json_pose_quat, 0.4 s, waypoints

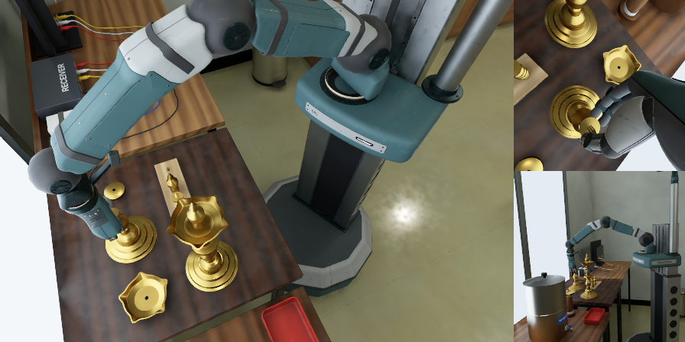R 610 -250 163, -24 -55 -80, 31 74 -60, 22, tips 15 27 124, 21 65 125, 4 63 125. Base. Camera 670 218 855, -43 -35 -83, -64 77 1
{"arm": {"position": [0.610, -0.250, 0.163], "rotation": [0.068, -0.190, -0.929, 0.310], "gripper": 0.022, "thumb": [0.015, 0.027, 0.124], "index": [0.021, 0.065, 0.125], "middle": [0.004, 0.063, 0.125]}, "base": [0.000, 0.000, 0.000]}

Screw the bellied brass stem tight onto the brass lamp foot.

{"arm": {"position": [0.614, -0.255, 0.163], "rotation": [0.198, -0.588, -0.744, 0.249], "gripper": 0.008, "thumb": [0.016, 0.032, 0.123], "index": [0.021, 0.062, 0.124], "middle": [0.004, 0.062, 0.124]}, "base": [0.000, 0.000, -0.001]}
